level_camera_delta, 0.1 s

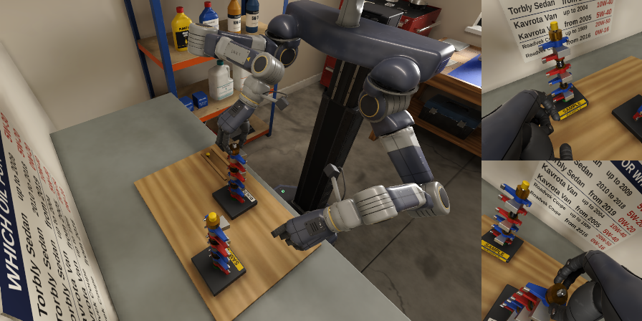R -12 521 563, 0 100 0, -84 0 -54, 26, tips 15 26 124, 24 67 125, 6 66 125, -10 43 56, -22 42 51. L 133 621 355, -21 88 42, 89 0 45, 23, tips 16 -20 106, 17 -73 107, 6 -44 74, -10 -41 66, -21 -39 60. Base. Camera 808, 1 72 70, 100 -1 0

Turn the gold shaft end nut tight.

R500501498501490499502t500499500i500502500m500502500r500499500l500498500 L500500500500500500501t500500501i500500500m500500500r500500500l500500500 B500500500
